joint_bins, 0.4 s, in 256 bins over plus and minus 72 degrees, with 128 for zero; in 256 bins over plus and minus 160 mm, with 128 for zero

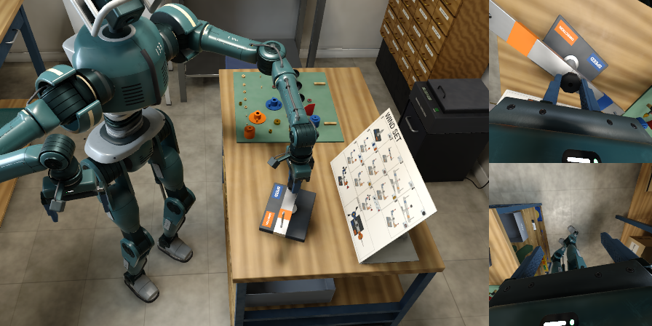R joints 136 102 -112 135 -80 112 -105, 258 -387 300, 0 -1 -100, -62 -78 1, 110. L joints 87 19 -100 61 94 -79 -91, 580 124 152, -1 0 -100, -73 69 0, 34. Torso joints 496. Base. Camera 927 -685 1182, -37 56 -74, 81 58 4

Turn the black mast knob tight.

128 128 128 128 128 128 128 255 127 128 129 127 127 127 48 0 129 128 128 128
